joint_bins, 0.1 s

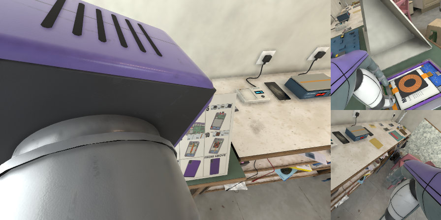R joints 123 24 -65 126 -97 114 -83, 355 -11 1254, 0 0 -100, 100 0 0, 96, tips 15 -12 123, 21 106 124, 4 106 125, -13 107 122. L joints -6 90 -119 101 71 84 -11, -122 390 890, -5 -25 -97, -98 22 -1, 11, tips 15 -29 124, 15 -67 125, 7 -43 69, -10 -41 61. Torso joints 495. Base. Head 70 50. Camera 76 73 1384, 22 61 -76, 94 -34 0

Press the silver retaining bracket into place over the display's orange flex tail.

128 128 128 128 128 128 128 255 128 128 128 128 128 128 128 128 128 128 128 128 128 128 128 128 128 128 128 23 128 130 128 128 127 128 128 128 128 128 128 129 128 128 128 128 128 128
